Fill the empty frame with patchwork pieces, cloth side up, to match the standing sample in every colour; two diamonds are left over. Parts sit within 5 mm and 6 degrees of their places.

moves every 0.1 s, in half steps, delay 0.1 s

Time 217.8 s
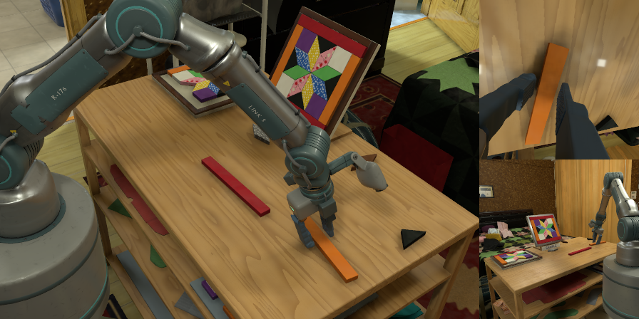C538 R550708452526596513586471542037e463582446

R497504500
hold
R496498498499500498487
hold
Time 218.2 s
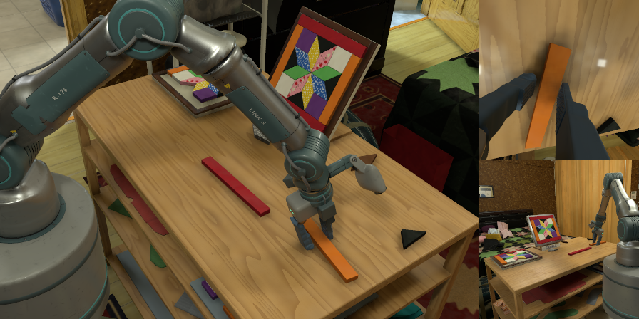C538 R550709452526596513586471541037e464582446

hold
hold
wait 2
R497490500
R497480503
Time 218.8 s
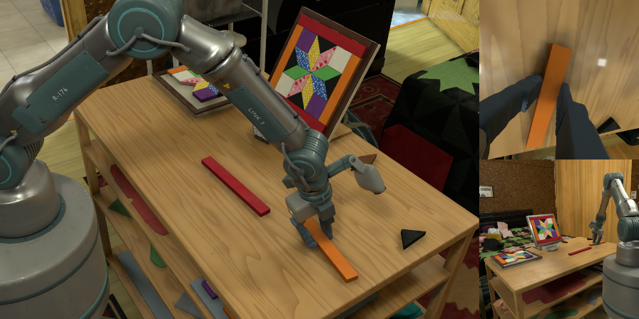C538 R550709451527596513586471542028e463582446

R494460505500498500500
R489440515500492500500
R474424544500476500500
R457422572500462500500
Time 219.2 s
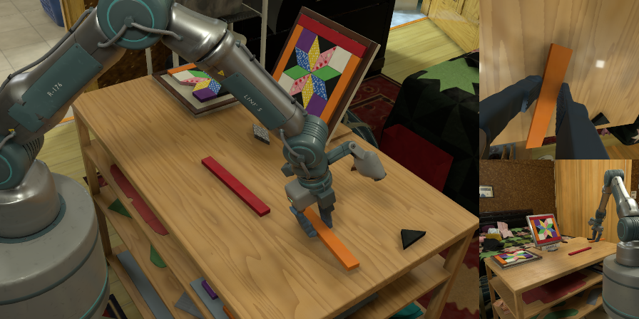C538 R548700454526596514584470545028e460578447

R444436597500450500500
R437454608503442500500
R434476613501438502500
R434490616501438502500
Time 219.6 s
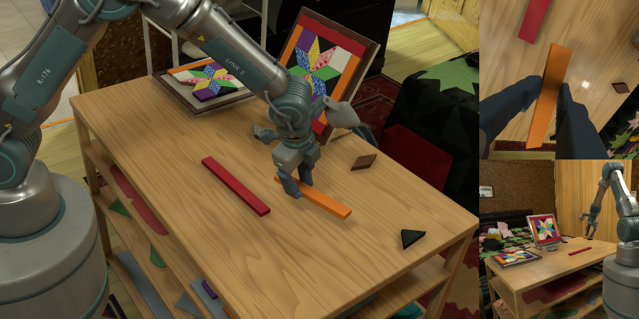C538 R537688474520596522561470573028e450569453

R434498616501438502500
R433498614504440502500
R433498614504440502500
R433498614503438500500
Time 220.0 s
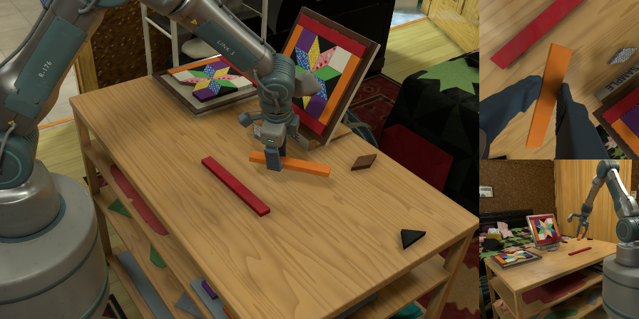C538 R524688498508596528524471592028e446567462

R434498616501438502500
R434498616501438502500
R433498614501438502500
R433498614503440500500
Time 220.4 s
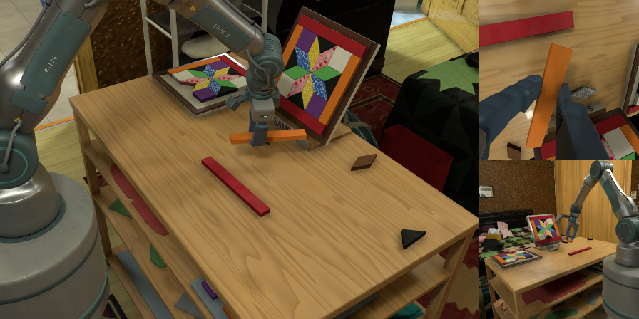C538 R510688522494596528481471594028e444568472

R431498616503448500500
R431498616501456502500
R433498614501470502500
R435500615501486502500
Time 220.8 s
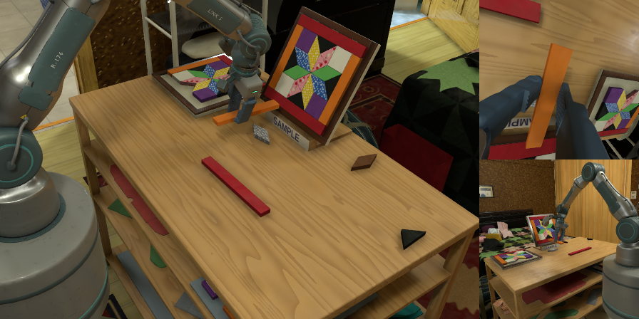C538 R496688546484596524450471581028e442571485

R437508616
R441518618503498500500
R450528623
R466534622
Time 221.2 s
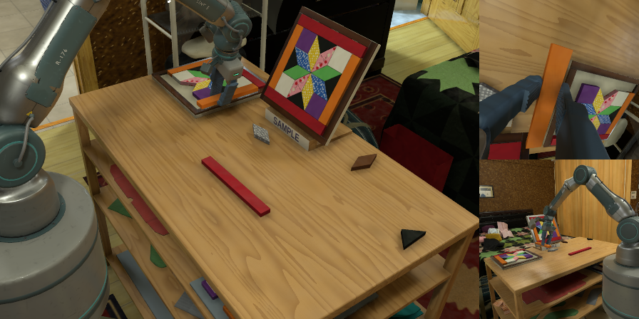C538 R484691571483596524446470579028e439576498

R492536613
R517532596
R526522560
R524510527
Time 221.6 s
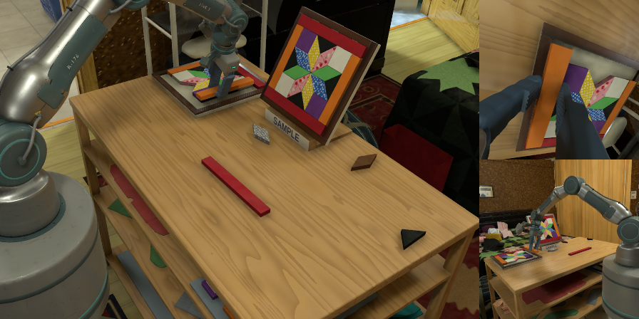C538 R484698593483596524446470579028e441589512

R514500507502502499500
hold
hold
hold
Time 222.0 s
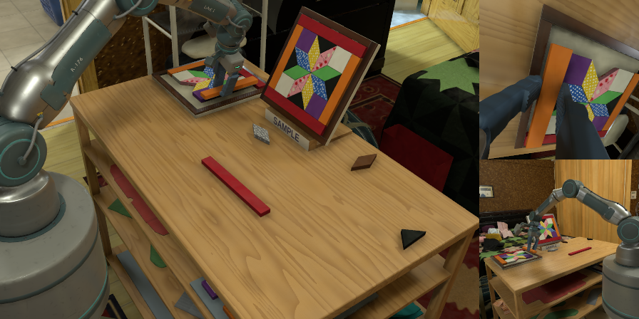C538 R486699595483595525447470579028e442593514

hold
hold
R500498497
R502498496
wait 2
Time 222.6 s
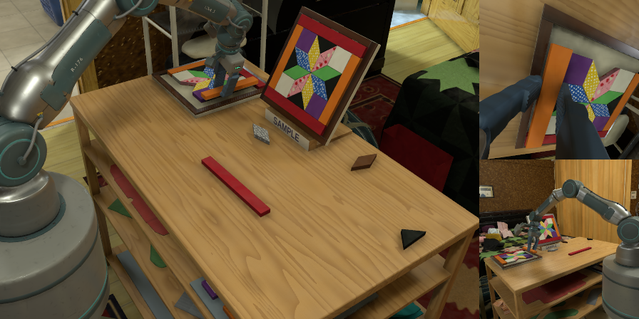C538 R487699595483595525447470579028e443593514

R499498498
hold
R499498498
R499500498
R499506498
R499512498
R499516498
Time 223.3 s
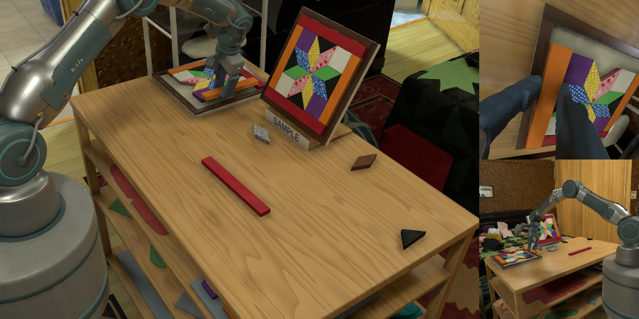C538 R487700595483595525447470579028e443594515

R499516498
R498510501
R500504503
R498498504
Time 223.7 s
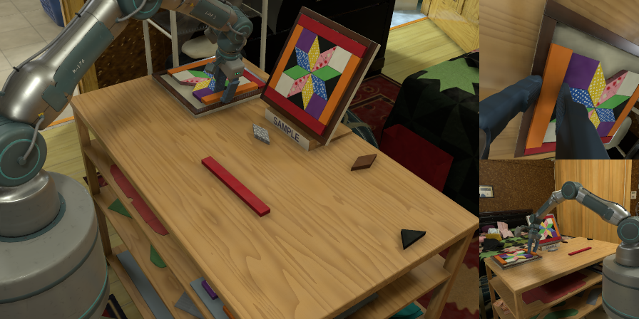C538 R487704595483595524447470579028e444596515

R498498504
hold
R500500500
hold
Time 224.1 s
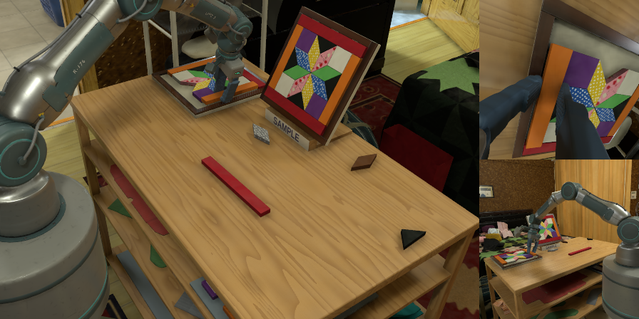C538 R487704596483595524447470579028e444596516

hold
hold
R499498498499500498510
R499498498499500498505
hold
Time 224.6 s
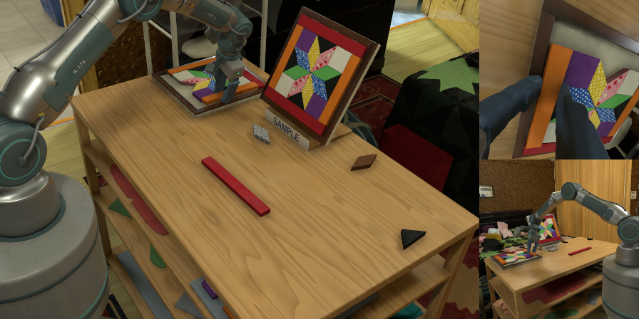C538 R487704596483596524447471579028e444597516

hold
hold
hold
hold
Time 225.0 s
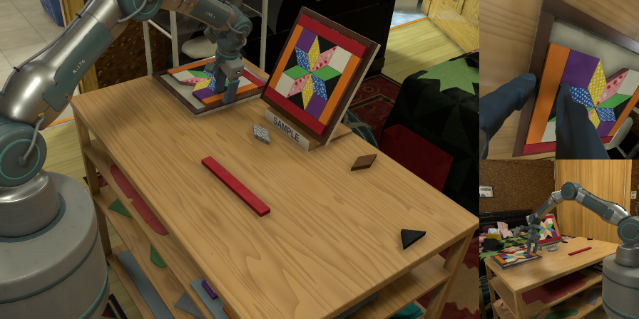C538 R487704597484596524447471579037e443597516

hold
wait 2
R499492498
R499484496
R502466493
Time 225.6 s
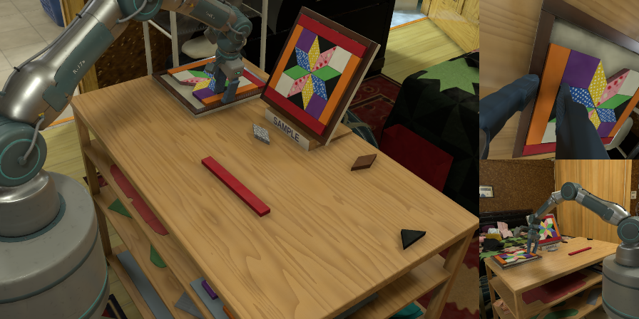C538 R487704596484596524447471579033e444597516

R508450485500500500514
R526444466
R545452442
R564470421500498500500
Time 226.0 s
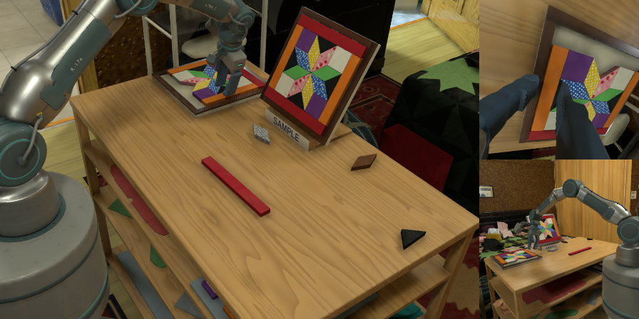C538 R489696593484596524447471579035e443592513

R574486409499498498500
R579496402
R579496402499498498500
R578498400
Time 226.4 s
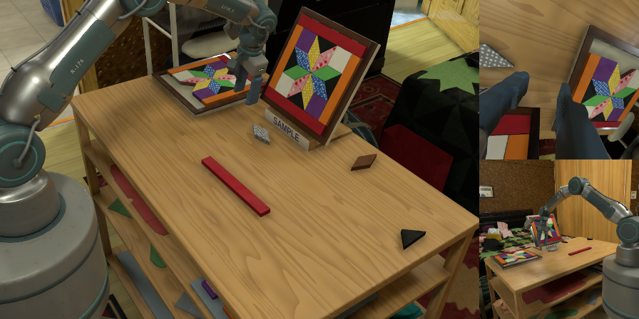C538 R504692575484596524446472579047e449589503

R576498402496498498500
R578498403
R578498403496498498500
R578498403497498497500
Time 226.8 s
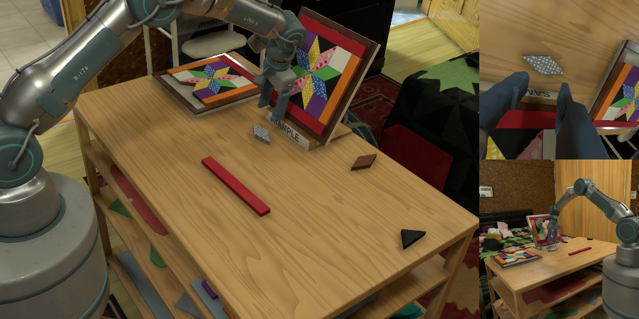C538 R521692554484596522444473579047e458590494

R578500403
R576504402497498497500
R576508402
R576512405497498497500
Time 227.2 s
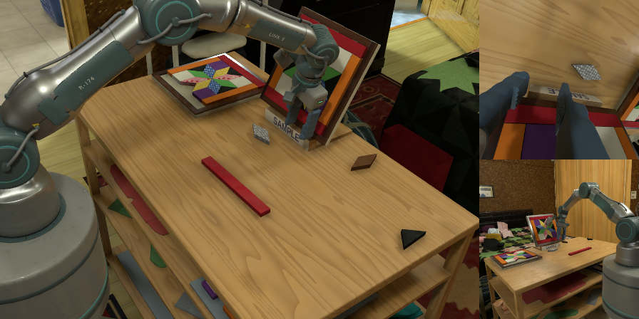C538 R538692534485597521443474578047e467595484

R575516406
R568516411
R559512425497498500500
R539506450
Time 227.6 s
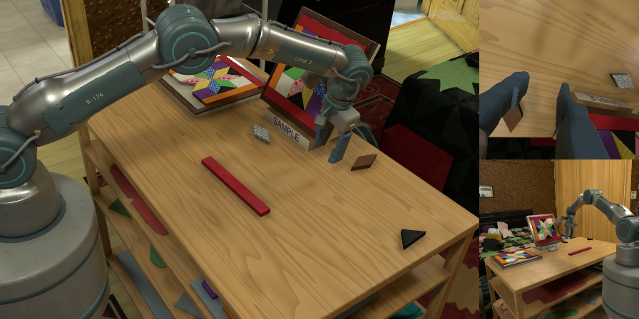C538 R555696514486597520442475578047e476606475

R519504473497500497500
hold
R497496497
R497496500500500500500
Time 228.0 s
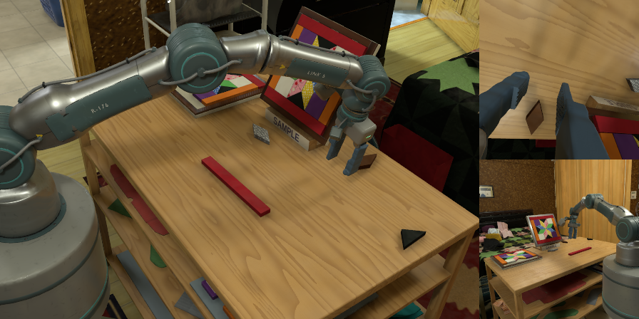C538 R560697507486597518441477578047e479612472

hold
hold
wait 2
R496496501
hold
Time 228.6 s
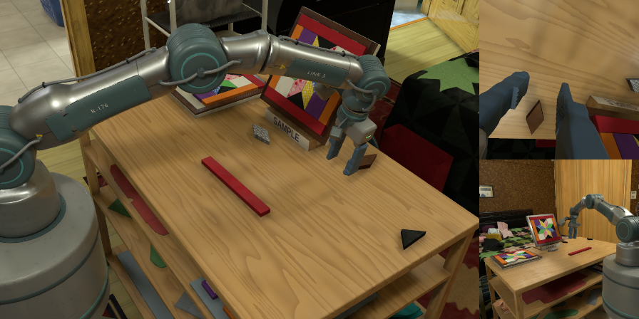C538 R561697506486597518441477578047e480612472

R494496500
R494496500
hold
hold
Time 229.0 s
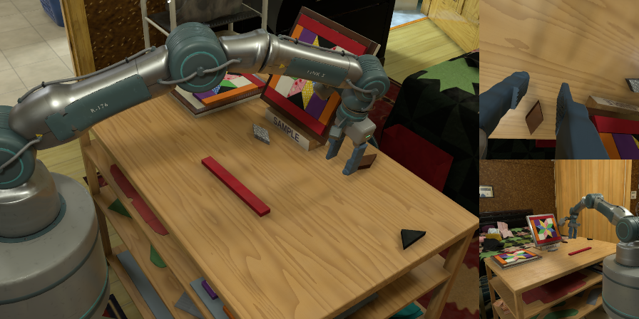C538 R560697507486597518441477578047e479612472

B499497500
B496488500
B493475500
B489462500
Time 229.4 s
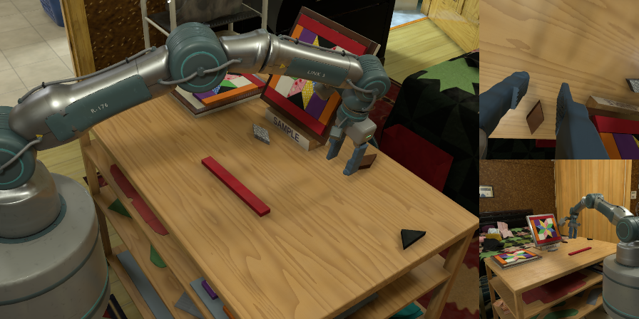C538 R561697505486597518441477578047e480612470

B486452499
B484445499
B483440499
B482438500
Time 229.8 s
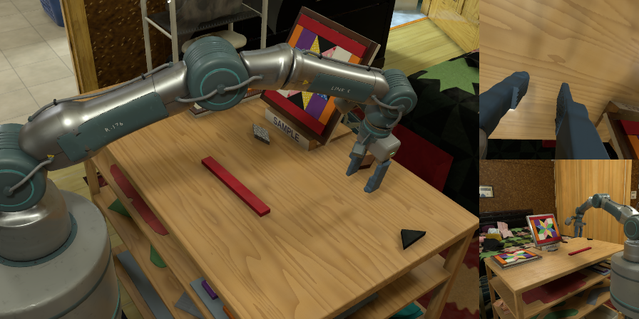C538 R572697488486597518441477578047e491612453

B483440500
B484445499
B486452499
B489462499
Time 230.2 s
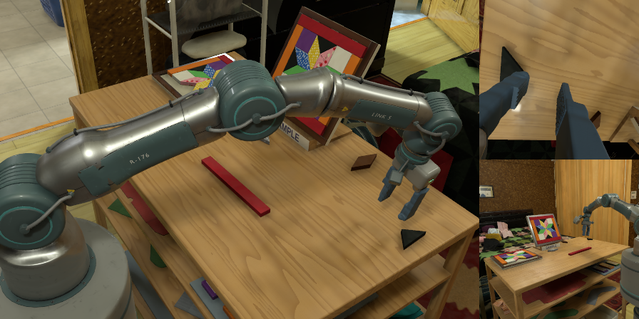C538 R588697464486597519442477578047e508611427

B493475500
B497488500
hold
hold
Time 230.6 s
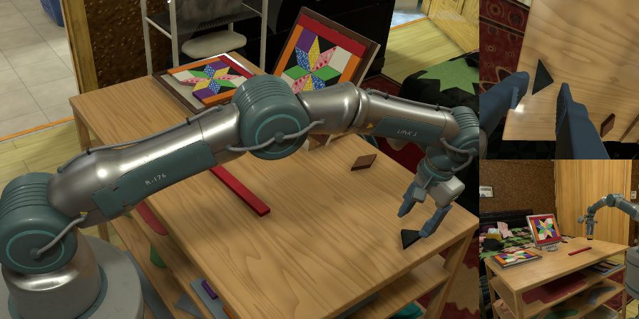C538 R593697456486597519442477578047e512611422

hold
hold
R497500500
R497502503500498500500
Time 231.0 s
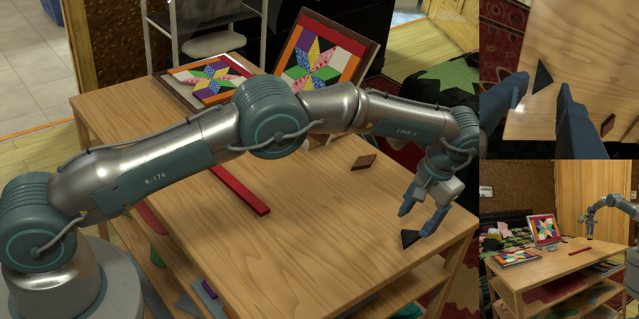C538 R593697456486597519442477578047e512612421

R495512504
R495522504500496500500
R497530503
R498532501
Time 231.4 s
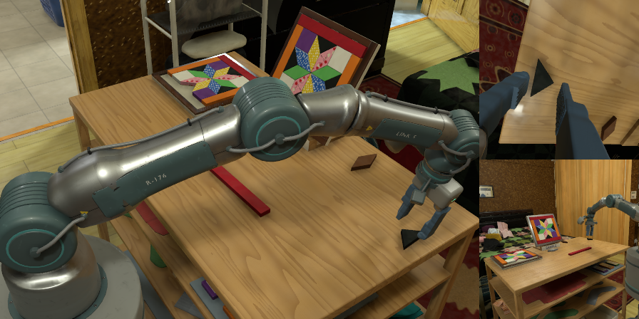C538 R592700456485597518440477577047e512613422

R497532500
R494526500
R497516500
R497508500
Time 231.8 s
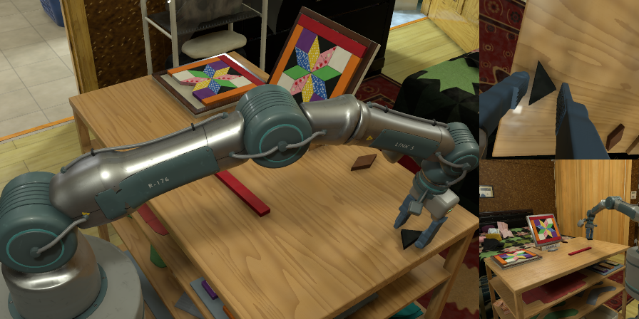C538 R592707457485597518440477576047e513617422

hold
R497498497
hold
R497496500499500498486
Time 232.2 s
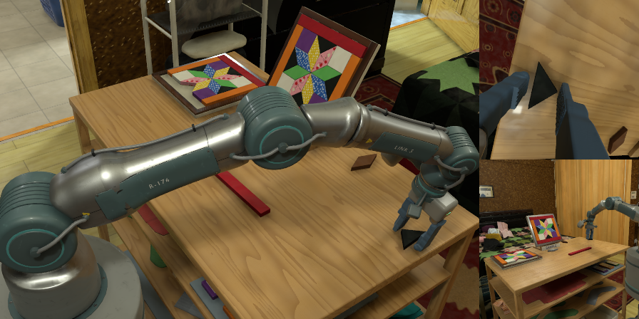C538 R593709457485597518440477576047e514617422

hold
hold
hold
hold
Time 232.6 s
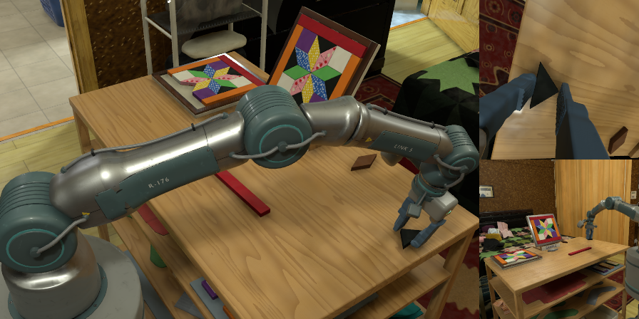C538 R593709457486597518440477577037e514617423

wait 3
R497494500
R497488500
R496472498
R496458498
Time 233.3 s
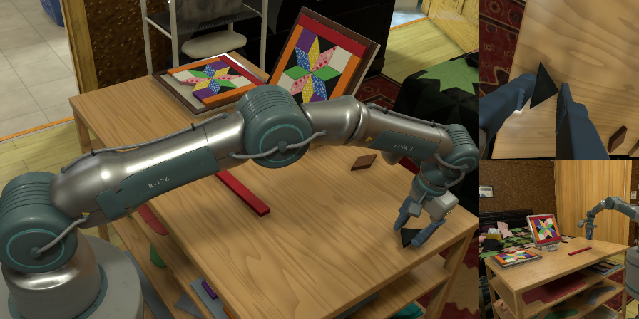C538 R593707457486597518440477577036e513617423

R497450500
R497452500
R497466500
R497480500
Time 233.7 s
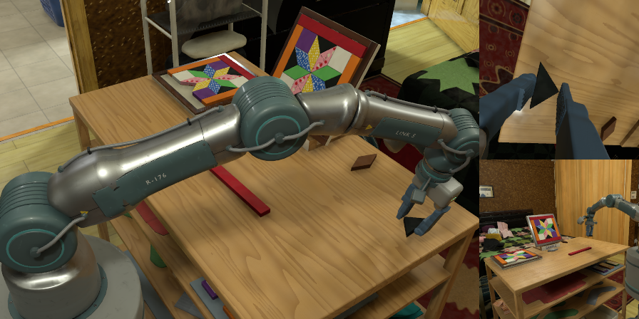C538 R593698456486597518440477577037e512613422

hold
hold
hold
B500502500
B500507500
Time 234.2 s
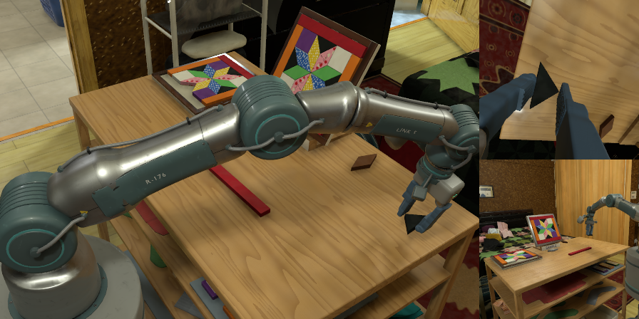C538 R593697457486597518440477577036e512612422

B501516500
B502525500
B503534500
B503542500
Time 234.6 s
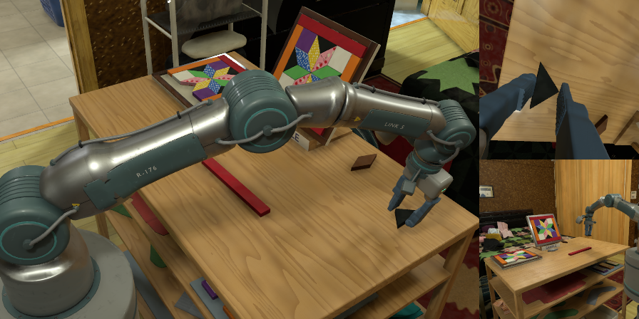C538 R587697462486597518440477577036e507612427

B504549500
B504555500
B504560500
R496496498 B505565500
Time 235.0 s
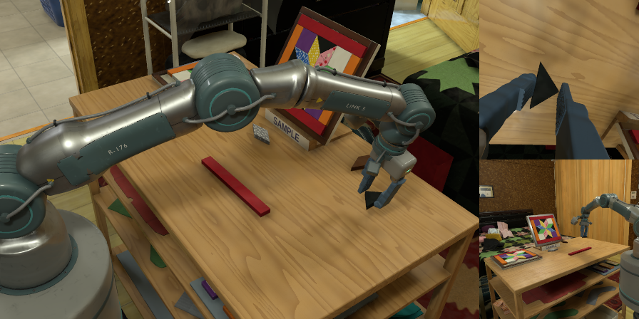C538 R572697477486597518440477577036e493612441

B505569501
B505571501
B505572500
B505572500
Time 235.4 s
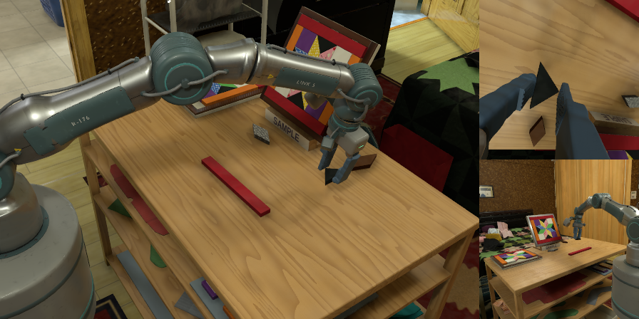C538 R551697499486597518440477576036e473612461

B505571500
B505569500
B505566500
B505562501
